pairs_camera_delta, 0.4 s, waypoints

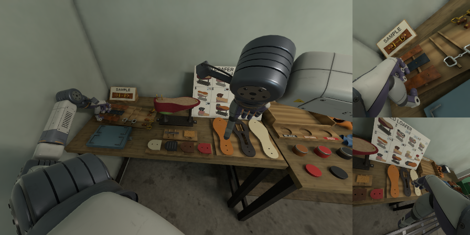R 176 18 387, 0 75 66, 61 -52 59, 96, tips 15 -12 123, 21 106 124, 4 106 125, -13 107 122, -28 104 102. L -418 -9 767, 9 75 65, -19 65 -73, 27, tips 16 -18 106, 16 -76 108, 6 -43 74, -10 -40 66, -22 -39 59. Base. Head 38 42. Camera 533, 0 -75 -66

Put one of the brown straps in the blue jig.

R: position x=+0 y=+0 z=+0 | L: position x=+1 y=+14 z=+12 grip=+1 thumb thumb_x=+0 thumb_y=+0 thumb_z=+0 index index_x=+0 index_y=+0 index_z=+0 middle middle_x=+0 middle_y=+0 middle_z=-1 ring ring_x=+0 ring_y=+0 ring_z=+0 little little_x=+1 little_y=+0 little_z=+0 | base forward=+0 left=+0 turn_left=+0.0
